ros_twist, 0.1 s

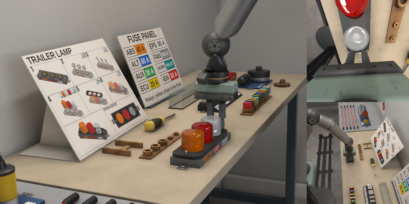R 141 -424 43, 0 0 -100, 1 -100 0, 19. Camera 1404 18 425, -87 -44 -23, -44 90 -4

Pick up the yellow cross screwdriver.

twist: {linear: {x: 0.000, y: 0.001, z: 0.034}, angular: {x: 0.00, y: 0.00, z: 0.00}}
gripper: {position: 0.019}
